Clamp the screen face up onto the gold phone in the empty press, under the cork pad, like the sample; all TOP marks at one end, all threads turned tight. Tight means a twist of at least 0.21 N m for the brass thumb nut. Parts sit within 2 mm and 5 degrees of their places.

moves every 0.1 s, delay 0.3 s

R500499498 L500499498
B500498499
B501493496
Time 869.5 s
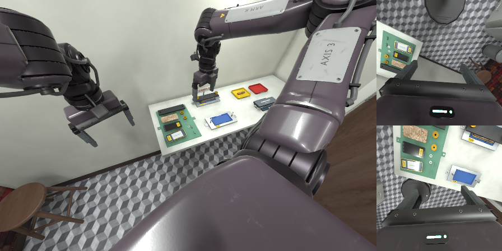C552 R521599375500600500574500567110e572508322 L443582305500600500426500433110e441485226

B502487492
B504480488
B505473484
B505467481
B506462478
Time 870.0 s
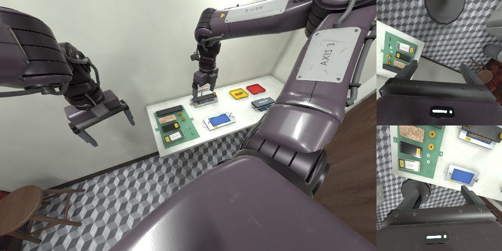C551 R522598376500600500574500567110e573509323 L444582305500600500426500433110e442485227

B506457475
B507453472
B507450470
B508447469
B508445468
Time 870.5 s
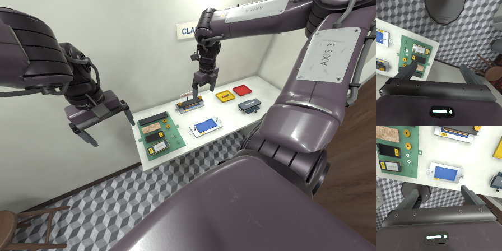C552 R521599375500600500574500567110e572509322 L444582305500600500426500433110e442485226

B508444467
B508443466
B508443467
B508445467
B508447468
